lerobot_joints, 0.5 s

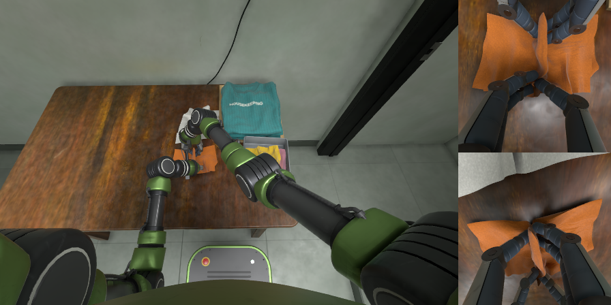R joints -32 41 38 38 -64 109, 581 160 22, -6 -2 -100, 2 -100 2, 0, tips 0 -11 146, 12 5 148, -12 6 148. L joints 0 -10 107 40 -74 78, 495 162 31, 43 4 -90, 4 -100 -3, 0, tips 0 9 144, 12 -3 146, -12 -5 145. Torso joints 620. Base. Head 0 60. Camera 100 1 859, 50 0 -87, 0 -100 0
{"right_j1.pos": -31.5, "right_j2.pos": 40.7, "right_j3.pos": 37.8, "right_j4.pos": 38.4, "right_j5.pos": -64.4, "right_j6.pos": 108.9, "right_grip.pos": 0, "right_thumb_x.pos": 0.0, "right_thumb_y.pos": -10.8, "right_thumb_z.pos": 146.4, "right_index_x.pos": 11.5, "right_index_y.pos": 4.9, "right_index_z.pos": 147.9, "right_middle_x.pos": -11.5, "right_middle_y.pos": 5.8, "right_middle_z.pos": 147.7, "left_j1.pos": 0.4, "left_j2.pos": -10.5, "left_j3.pos": 106.5, "left_j4.pos": 39.6, "left_j5.pos": -73.8, "left_j6.pos": 78.4, "left_grip.pos": 0, "left_thumb_x.pos": 0.0, "left_thumb_y.pos": 9.2, "left_thumb_z.pos": 144.3, "left_index_x.pos": 11.5, "left_index_y.pos": -3.1, "left_index_z.pos": 146.4, "left_middle_x.pos": -11.5, "left_middle_y.pos": -4.8, "left_middle_z.pos": 145.3, "t1.pos": 620.2, "forward.pos": 0.0, "left.pos": 0.0, "turn_left.pos": 0.0, "pan.pos": 0.0, "tilt.pos": 60.1}

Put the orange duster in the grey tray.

{"right_j1.pos": -31.6, "right_j2.pos": 39.0, "right_j3.pos": 43.4, "right_j4.pos": 37.2, "right_j5.pos": -67.1, "right_j6.pos": 111.4, "right_grip.pos": 0, "right_thumb_x.pos": 0.0, "right_thumb_y.pos": 8.0, "right_thumb_z.pos": 137.3, "right_index_x.pos": 11.5, "right_index_y.pos": -10.7, "right_index_z.pos": 140.3, "right_middle_x.pos": -11.5, "right_middle_y.pos": -9.0, "right_middle_z.pos": 140.5, "left_j1.pos": 0.1, "left_j2.pos": -10.6, "left_j3.pos": 108.7, "left_j4.pos": 39.0, "left_j5.pos": -75.1, "left_j6.pos": 79.1, "left_grip.pos": 0, "left_thumb_x.pos": 0.0, "left_thumb_y.pos": -4.4, "left_thumb_z.pos": 137.8, "left_index_x.pos": 11.5, "left_index_y.pos": 7.5, "left_index_z.pos": 141.2, "left_middle_x.pos": -11.5, "left_middle_y.pos": 4.5, "left_middle_z.pos": 141.1, "t1.pos": 620.2, "forward.pos": 0.0, "left.pos": -0.1, "turn_left.pos": 0.0, "pan.pos": 0.1, "tilt.pos": 60.1}
